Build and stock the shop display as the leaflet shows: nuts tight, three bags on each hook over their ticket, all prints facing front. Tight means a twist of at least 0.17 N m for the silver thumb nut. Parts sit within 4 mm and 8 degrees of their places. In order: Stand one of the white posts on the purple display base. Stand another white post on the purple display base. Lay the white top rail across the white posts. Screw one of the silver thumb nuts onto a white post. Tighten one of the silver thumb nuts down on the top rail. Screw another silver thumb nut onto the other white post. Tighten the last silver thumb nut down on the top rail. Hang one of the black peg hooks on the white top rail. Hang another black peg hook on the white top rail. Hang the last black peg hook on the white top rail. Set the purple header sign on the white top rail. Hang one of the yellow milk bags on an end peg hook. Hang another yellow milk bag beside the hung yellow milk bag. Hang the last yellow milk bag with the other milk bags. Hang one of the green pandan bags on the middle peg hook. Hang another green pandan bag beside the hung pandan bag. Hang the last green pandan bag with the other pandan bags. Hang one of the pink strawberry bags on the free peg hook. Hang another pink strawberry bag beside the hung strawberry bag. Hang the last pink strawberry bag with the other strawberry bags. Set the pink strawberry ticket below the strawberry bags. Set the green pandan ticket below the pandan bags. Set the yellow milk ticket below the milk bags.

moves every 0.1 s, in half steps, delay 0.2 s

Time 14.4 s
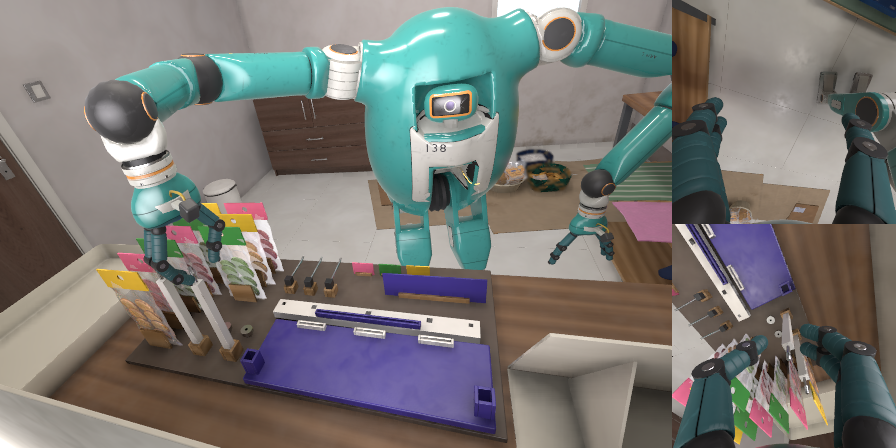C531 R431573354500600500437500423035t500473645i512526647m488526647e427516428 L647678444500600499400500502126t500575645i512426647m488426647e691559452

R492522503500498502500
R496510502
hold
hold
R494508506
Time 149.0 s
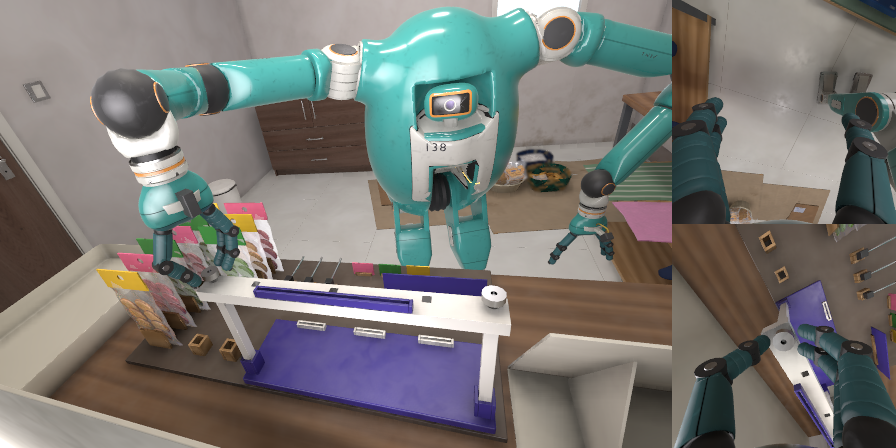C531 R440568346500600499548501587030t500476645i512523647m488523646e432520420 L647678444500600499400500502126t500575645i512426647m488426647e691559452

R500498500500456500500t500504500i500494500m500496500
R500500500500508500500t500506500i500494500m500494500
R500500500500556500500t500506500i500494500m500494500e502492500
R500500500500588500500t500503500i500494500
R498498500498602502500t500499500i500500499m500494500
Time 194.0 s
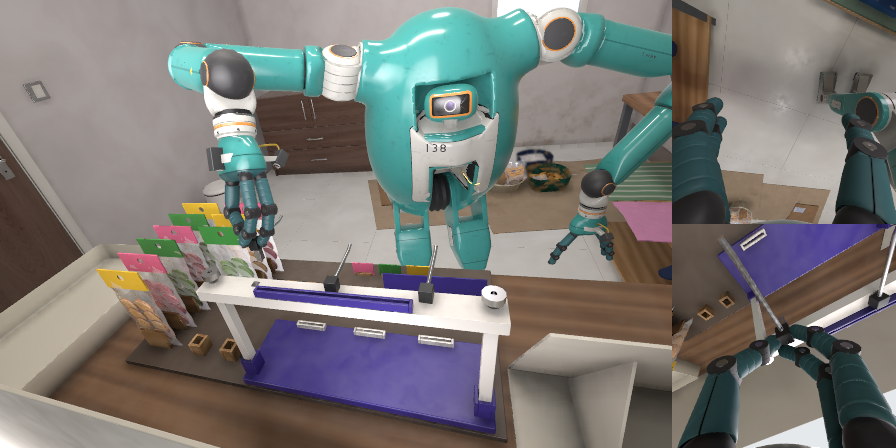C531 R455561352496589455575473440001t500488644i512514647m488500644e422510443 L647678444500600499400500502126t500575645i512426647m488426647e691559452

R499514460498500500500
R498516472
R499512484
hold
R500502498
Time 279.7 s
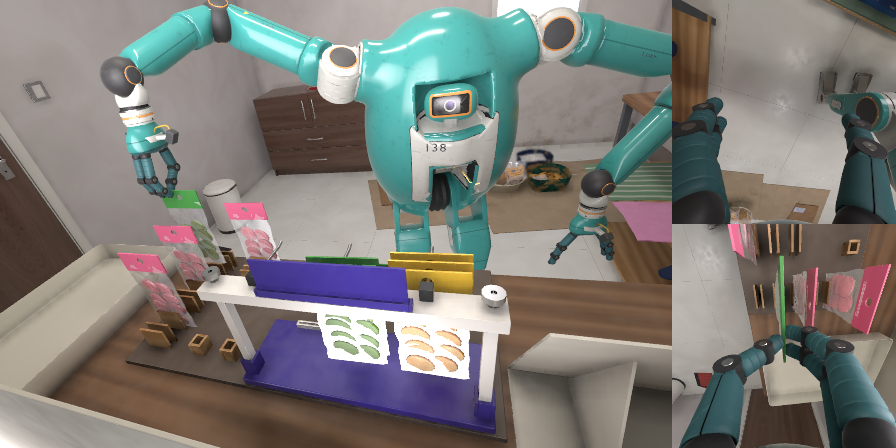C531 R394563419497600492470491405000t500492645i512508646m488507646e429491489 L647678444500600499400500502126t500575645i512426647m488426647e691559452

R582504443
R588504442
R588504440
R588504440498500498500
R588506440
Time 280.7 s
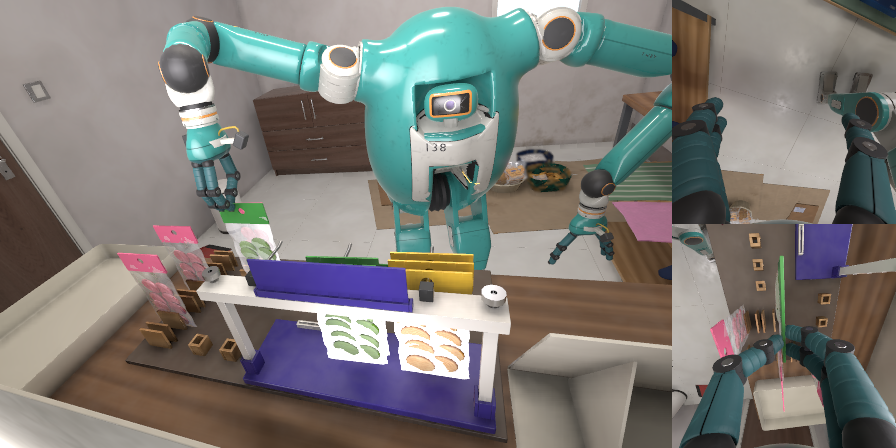C531 R440565390497600492470491405000t500492645i512508646m488507646e421502466 L647678444500600499400500502126t500575645i512426647m488426647e691559452

R590504440
R590504440e511548398
R590504440
R588504442
R586508444
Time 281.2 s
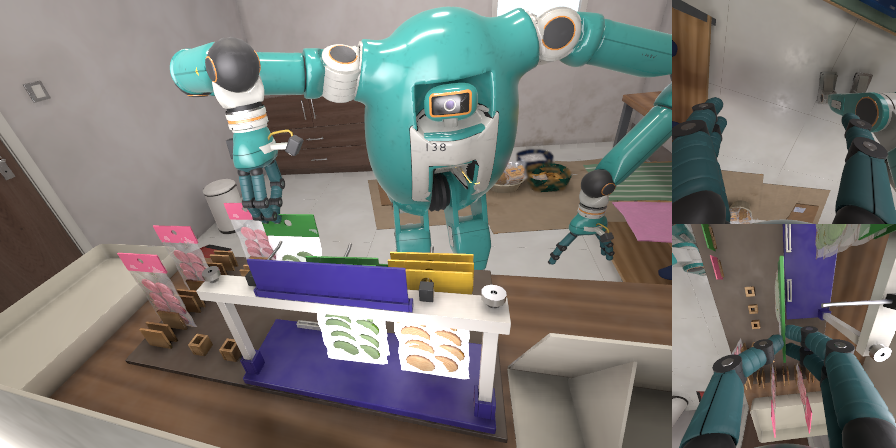C531 R464566374497600491470491405000t500492645i512508646m488507646e422515439 L647678444500600499400500502126t500575645i512426647m488426647e691559452

R580504447
R569504454
R552502465
R536502476
R521500487
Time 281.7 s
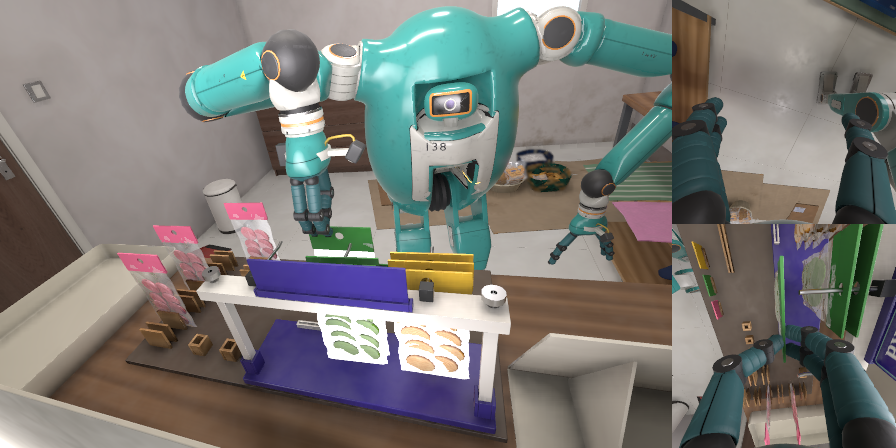C531 R483567362497600492470491405000t500492645i512508646m488507646e432522420 L647678444500600499400500502126t500575645i512426647m488426647e691559452

hold
hold
R500500500500500502500
hold
hold
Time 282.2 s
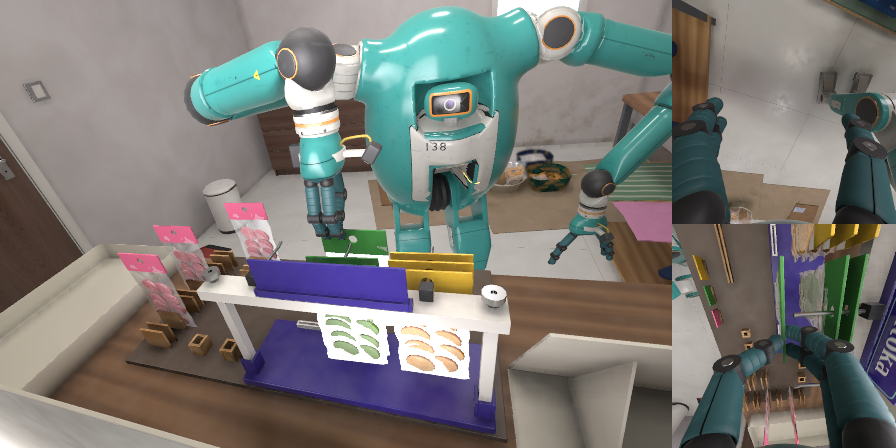C531 R486567359497600491470491405000t500492645i512508646m488507646e435523415 L647678444500600499400500502126t500575645i512426647m488426647e691559452

R495500490
R491500479500498500500
R492502475
R492502475
R495506482
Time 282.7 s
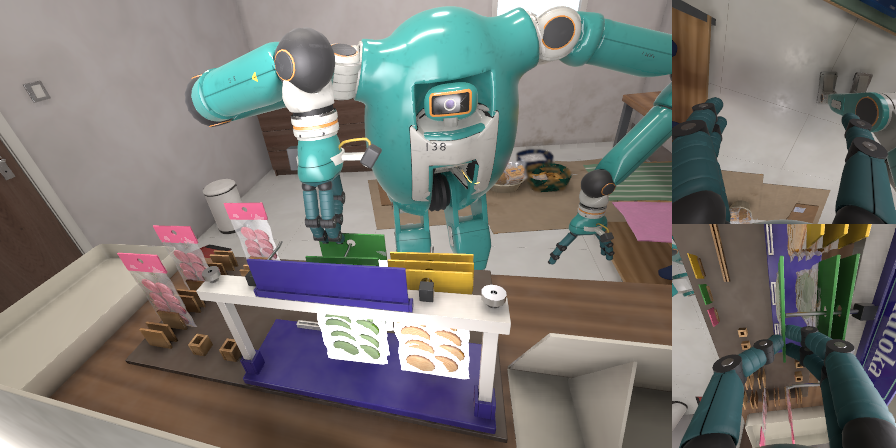C531 R486567356497600492471491405000t500492645i512508646m488507646e436524414 L647678444500600499400500502126t500575645i512426647m488426647e691559452

R497508488
hold
hold
hold
Rt500505498i500496499m500496498
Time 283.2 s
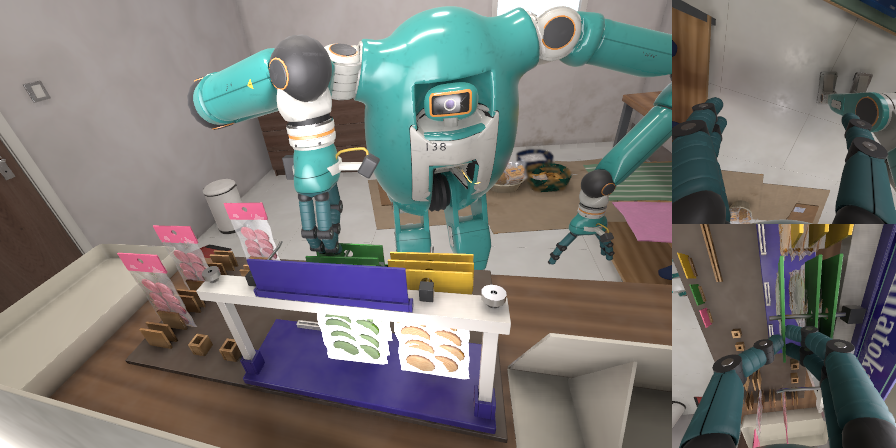C531 R484569353497600492471491405000t500492645i512508646m488507646e438525413 L647678444500600499400500502126t500575645i512426647m488426647e691559452

Rt500499500i500499500m500499500
Rt500498500i500501500m500502500
Rt500497500i500503500m500503500
Rt500497500i500504500m500504500
Rt500497500i500504500m500504500
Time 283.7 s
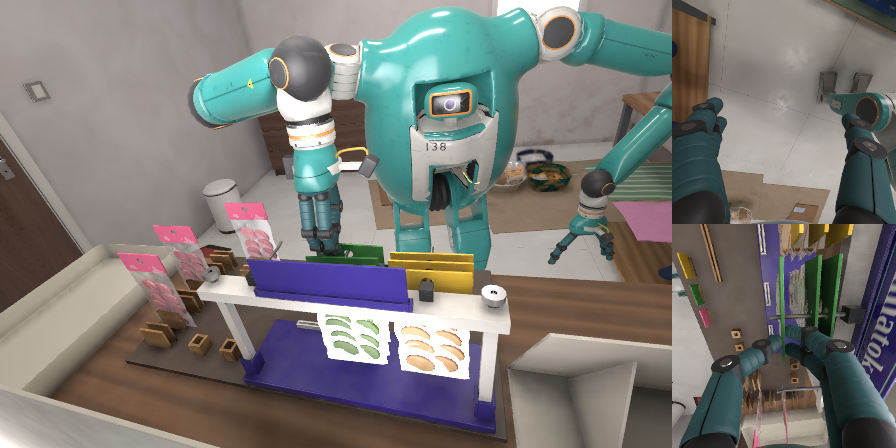C531 R484569353497600491471491405002t500489645i512509646m488508647e438525413 L647678444500600499400500502126t500575645i512426647m488426647e691559452

Rt500497500m500504500
Ri500502500m500503500
hold
Rt500499500i500501500
hold
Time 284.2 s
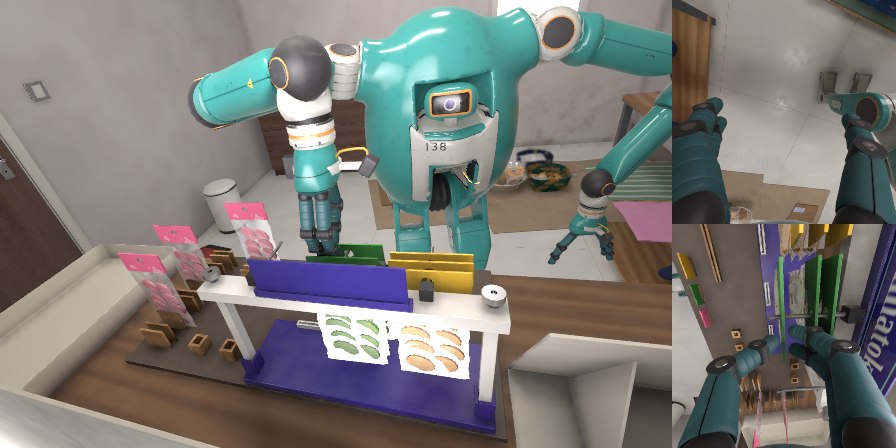C531 R484569353497600491471491405010t500486645i512513647m488513647e438525413 L647678444500600499400500502126t500575645i512426647m488426647e691559452

R500498500
R502490502
R502478504
R509476509504498500500
R525484516508498499500
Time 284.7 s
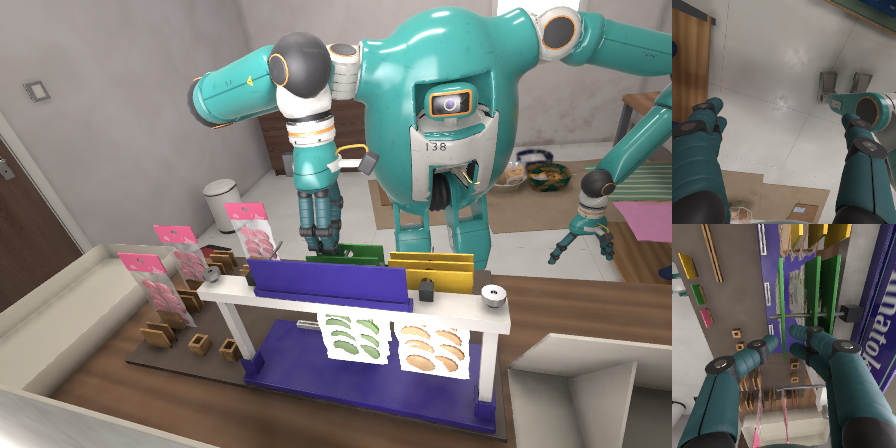C531 R485566353497600491471491405011t500485645i512514647m488514647e438524413 L647678444500600499400500502126t500575645i512426647m488426647e691559452

R537494518510498497500
R539500519510498497500
R529508512508498497500
R512514501
R499514490e502500496
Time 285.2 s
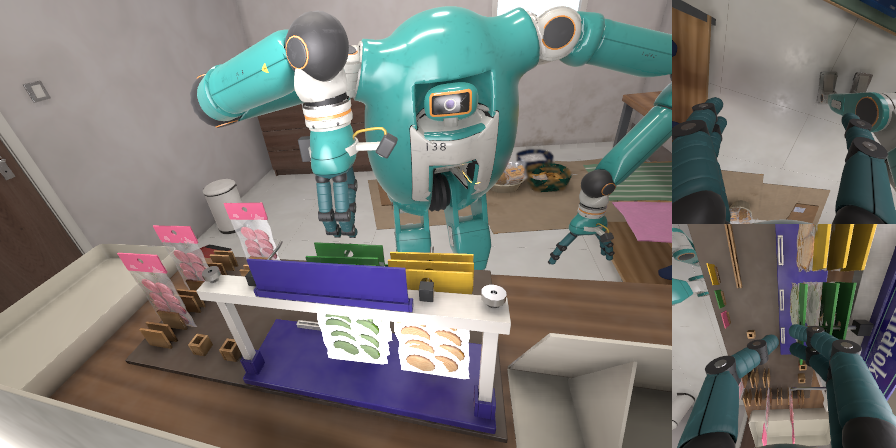C531 R493565358499600499473499404011t500485645i512514647m488514647e441524409 L647678444500600499400500502126t500575645i512426647m488426647e691559452

R493506482
R493500480
R495500482
R497500488
R498500494
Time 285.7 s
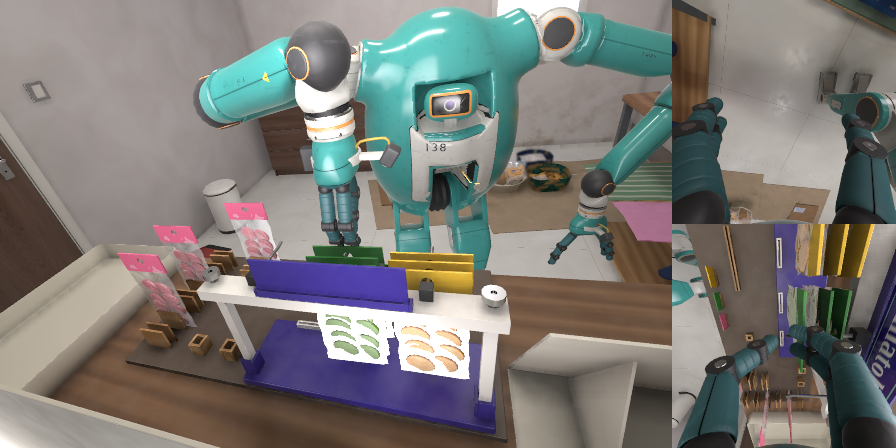C531 R492566354499600500473500404011t500485645i512513647m488513647e442524408 L647678444500600499400500502126t500575645i512426647m488426647e691559452

hold
hold
hold
hold
hold
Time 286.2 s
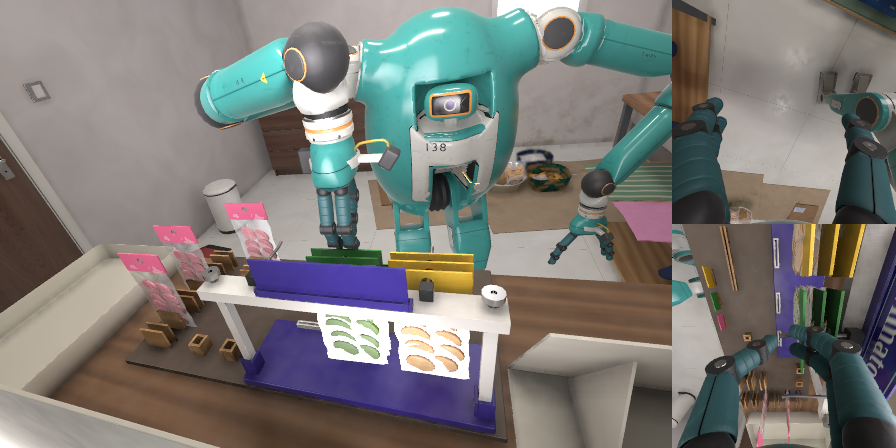C531 R492566353499600500473499404011t500485645i512513646m488513646e443524407 L647678444500600499400500502126t500575645i512426647m488426647e691559452

hold
hold
hold
R499488512
R498478528t500498500i500502500m500502500
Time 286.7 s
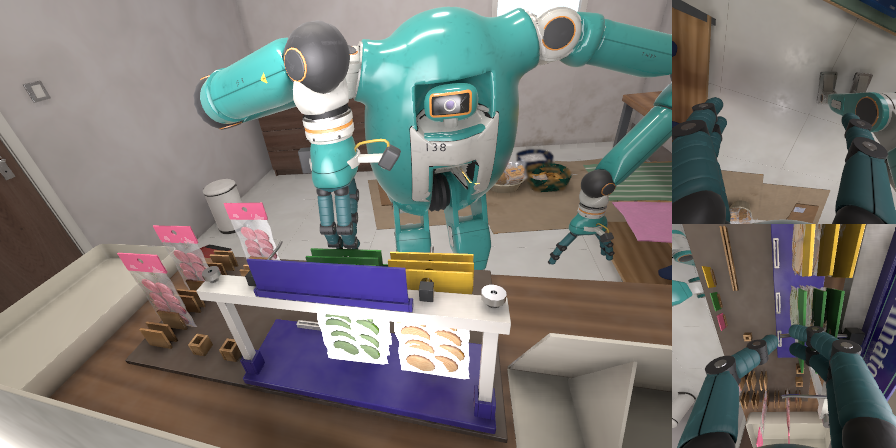C531 R492566353499600500473499404011t500485645i512513646m488513646e443524407 L647678444500600499400500502126t500575645i512426647m488426647e691559452

R487474545498500500500
R470480556
R449490567498500500500
R433502574
R427504579498502502500
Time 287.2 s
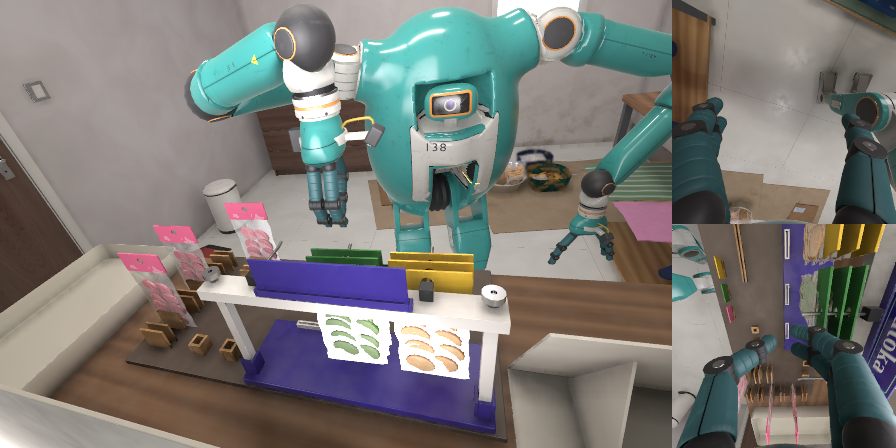C531 R485562365499600498473497404015t500483645i512515646m488515647e434521417 L647678444500600499400500502126t500575645i512426647m488426647e691559452

R427504579
R427504577
R427504577498500500500
R425504577
R425504579498500500500
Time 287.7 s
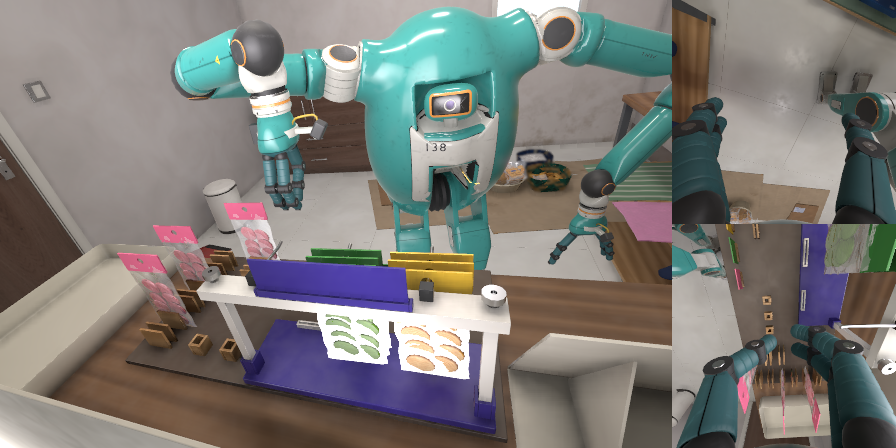C531 R467563384498600496472495404015t500483645i512515646m488515647e422514440 L647678444500600499400500502126t500575645i512426647m488426647e691559452

R427504577498502500500
R427504577e532434620
R425504579498502502500e541446613
R425504579
R425504577498500502500
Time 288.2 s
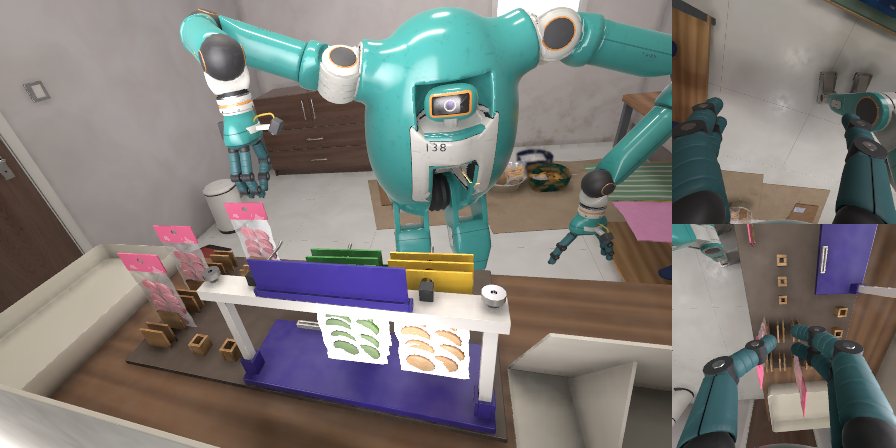C531 R445565407497600493471493404015t500483645i512515646m488515647e426493481 L647678445500600500400500502126t500575645i512426647m488426647e691560452

R429512571498500502500
R438522556
R451532539
R466532522
R479526509
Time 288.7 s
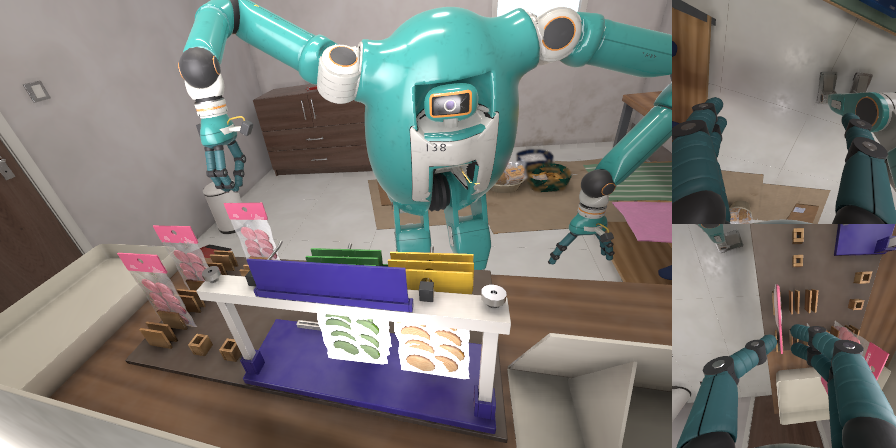C531 R429569423497600491471491405015t500483645i512515646m488515647e435487498 L647678445500600499400500502126t500575645i512426647m488426647e691559452

R492514503
hold
R500500500
hold
R500500500
hold
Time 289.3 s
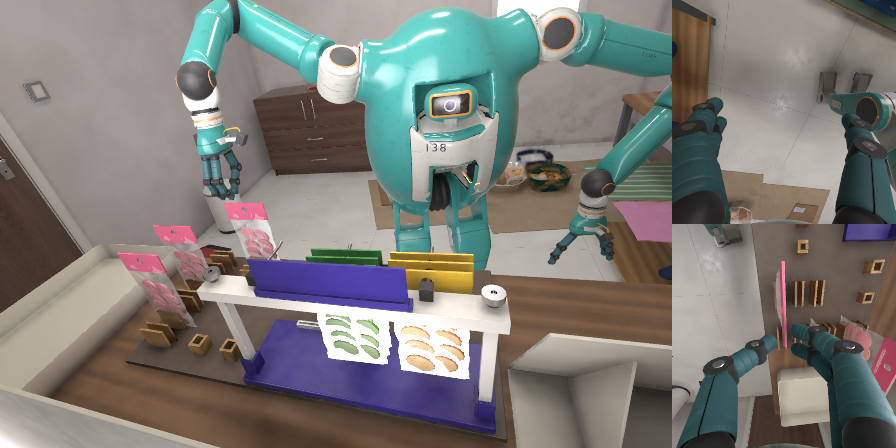C531 R425573424496600492471491405015t500483645i512515646m488515647e435487498 L647678444500600499400500502126t500575645i512426647m488426647e691559452

R500506500
R500516498
R500524498
R498526498
R498522498t500505500i500495500m500495500
R500516498
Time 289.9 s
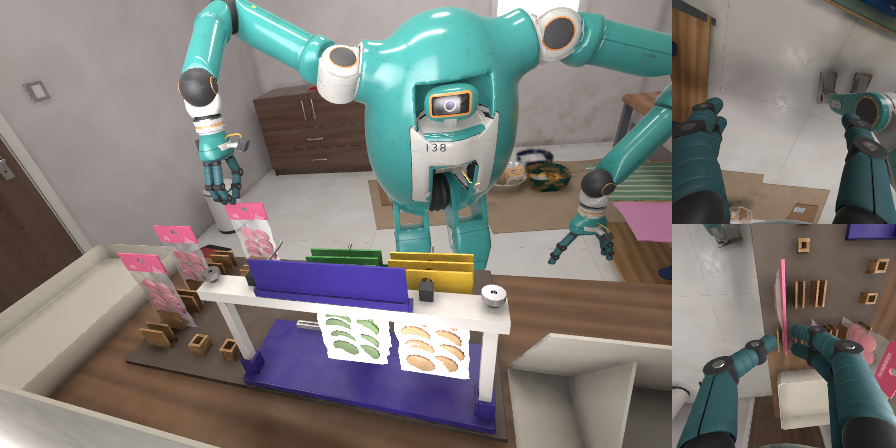C531 R425577424497600492471491405015t500483645i512515646m488515647e434487497 L647678444500600499400500502126t500575645i512426647m488426647e691559452

R500510500m500495500
Rt500505500i500495500m500495500
Rt500505500i500495500m500495500
Rt500505500i500495500m500495500
Rt500501500i500497500m500498500
